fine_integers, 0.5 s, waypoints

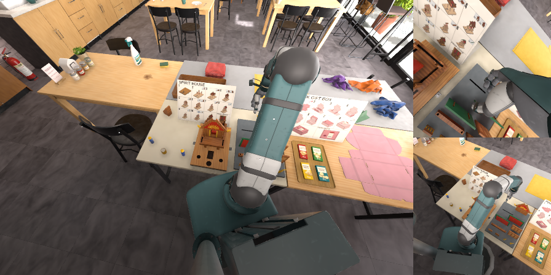R 466 -283 257, -53 27 -80, 71 -37 -60, 30, tips 15 29 124, 23 73 98, 5 75 105. Base. Head -17 58. Camera 6 153 864, 51 -15 -85, -29 -96 0
46621,-28259,25687,-21859,-13327,4429,3011,1546,2905,12444,2319,7305,9847,493,7527,10471,0,0,0,-2960,10122

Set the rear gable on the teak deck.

47744,-47274,20613,-21301,-14380,4737,3005,1528,2834,12445,2317,7311,9842,493,7533,10465,-4,0,2,-2965,10122
